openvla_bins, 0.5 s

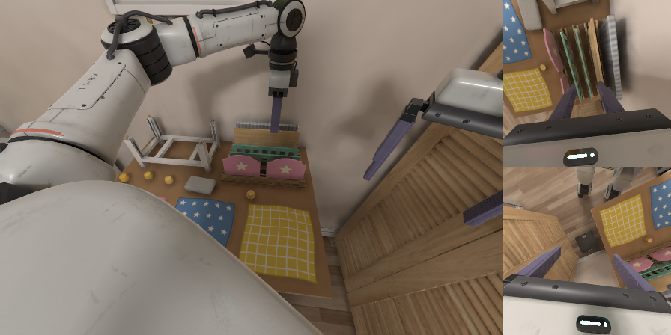R 271 39 274, -1 70 71, -79 -44 43, 128. L 78 -145 548, 2 67 75, 18 -74 65, 54. Base. Head 38 45. Camera 476, 0 -70 -71

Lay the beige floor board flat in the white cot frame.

128 128 128 128 128 128 255 112 114 166 117 117 120 59 128 128 128 128 128
